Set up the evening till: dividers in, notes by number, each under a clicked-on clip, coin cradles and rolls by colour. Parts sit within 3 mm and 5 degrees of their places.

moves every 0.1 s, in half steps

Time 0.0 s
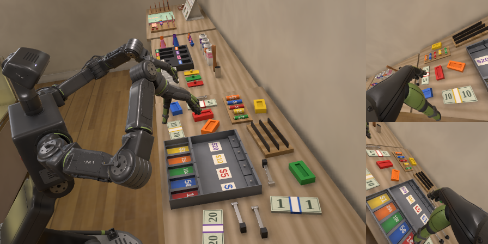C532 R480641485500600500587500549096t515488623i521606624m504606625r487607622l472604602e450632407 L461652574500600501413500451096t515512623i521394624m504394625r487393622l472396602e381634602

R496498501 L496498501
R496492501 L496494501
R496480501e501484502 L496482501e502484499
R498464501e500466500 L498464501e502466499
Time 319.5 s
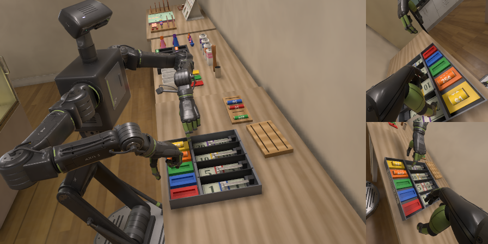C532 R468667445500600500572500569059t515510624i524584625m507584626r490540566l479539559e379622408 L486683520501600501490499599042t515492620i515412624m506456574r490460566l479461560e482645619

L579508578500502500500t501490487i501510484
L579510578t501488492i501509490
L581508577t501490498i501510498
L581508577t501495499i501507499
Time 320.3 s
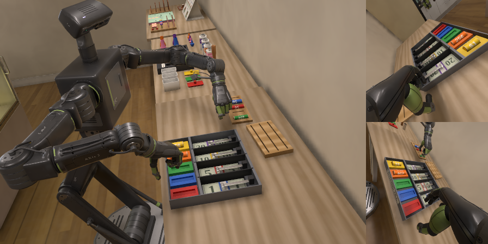C532 R468667445500600500573500569059t515510624i524584625m507584626r490540566l479539559e379622408 L521688554500600501491499600017t517477607i517432608m506456574r490460566l479461560e475643635

L581508579t500498499i500503499
L578508576t501491497i502509496m500500498r500500498l500499498
L572508572t500498499i500503499m501500500r499500500l500500499
L569506567t500500501i499498501m500500501r500500501l500500501
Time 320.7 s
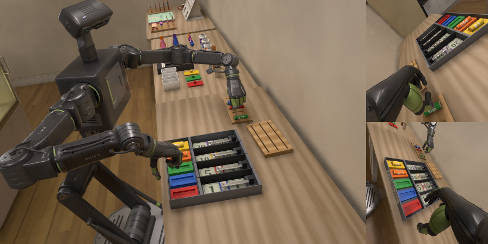C532 R468667445500600500573500569059t515510624i524584625m507584626r490540566l479539559e379622408 L538690570500600500491500600008t517470605i518438605m506457573r490460565l479461559e476643633

L550504552499500498500l500500501
L534502535
L515500518
hold
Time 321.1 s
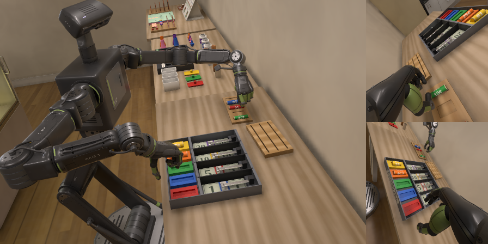C532 R468667445500600500573500569059t515510624i524584625m507584626r490540566l479539559e379622408 L547691578500600500491500600013t517473607i517433608m506457575r490460566l479461560e478642629

hold
L498498501500500500500
hold
hold
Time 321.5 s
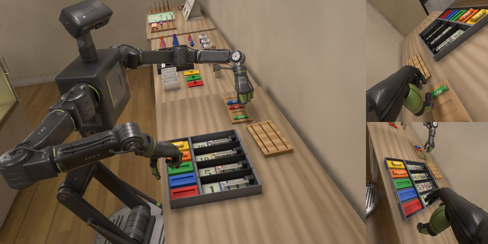C532 R468667445500600500573500569059t515510624i524584625m507584626r490540566l479539559e379622408 L547691578500600500491500600013t517473607i517433608m506457575r490460566l479461560e479642629

hold
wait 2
L498512501
L498528501500502500500
L497546499
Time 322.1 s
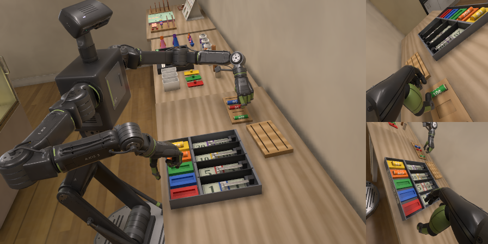C532 R468667445500600500572500569059t515510624i524584625m507584626r490540566l479539559e379622408 L547694578500600500492500600013t517473607i517433608m506457575r490460566l479461560e479643628

L499556496500502500500
L497556497e504518482
L497548499
L498536501
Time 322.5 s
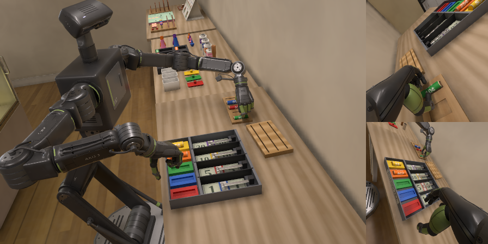C532 R468667445500600500572500569059t515510624i524584625m507584626r490540566l479539559e379622408 L547706577500600500493500600013t517473607i517433608m506457575r490460566l479461560e479648625

L499526503
L499510503
L496502501
hold
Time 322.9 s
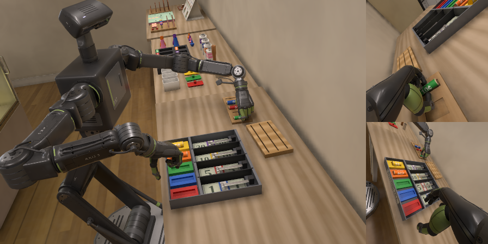C532 R468667445500600500572500569059t515510624i524584625m507584626r490540566l479539559e379622408 L547709577500600500493500600013t517473607i517433608m506457575r490460566l479461560e479649624

Lt501495500i501505500
hold
Li501505500
Lt500498500i500505500
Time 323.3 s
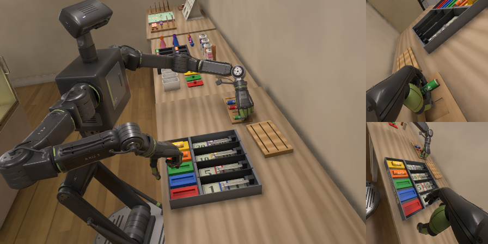C532 R468667445500600500573500569059t515510624i524584625m507584626r490540566l479539559e379622408 L547709577500600500493500600007t518469607i518437608m506457575r490460566l479461560e478649624

Li499500500
Lt500501499i500502499m500500499
Lt500496497i501506497m500500497r500500497l500500498
Lt501492495i502510494l501500497
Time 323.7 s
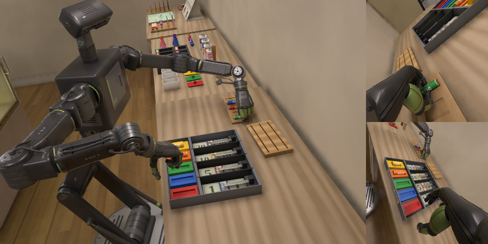C532 R468667445500600500573500569059t515510624i524584625m507584626r490540566l479539559e379622408 L547709577500600500493500600007t518469606i518438608m506457574r490460566l479461560e478649624

Lt501490495i502510495m500500497r500500497
Lt501489495i502511494m500500497r500500497l501499497
Li502511495m500500497r500500497
Lm500500497r500500497l500500498
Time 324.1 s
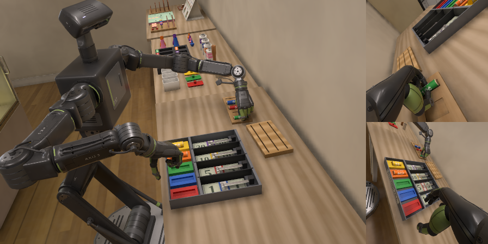C532 R468667445500600500572500569059t515510624i524584625m507584626r490540566l479539559e379622408 L547709577500600500493500600005t518468606i518440608m506457569r490460562l479460555e478649624

Li502512494m500500497r500500497l500500498
L499496503
L499482503m500500497r500499497l500499498
L498462501
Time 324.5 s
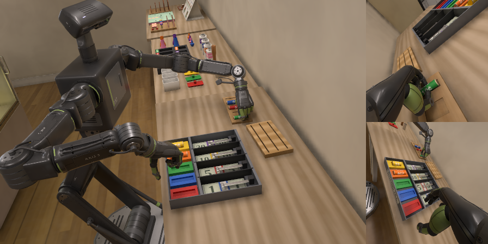C532 R468667445500600500572500569059t515510624i524584625m507584626r490540566l479539559e379622408 L547709577500600500493500600005t518468606i518440608m506457567r490460559l479460553e478649624

L497434499
L490418491m500499498r499499499l500499498
L468432465
L444460439e492490524
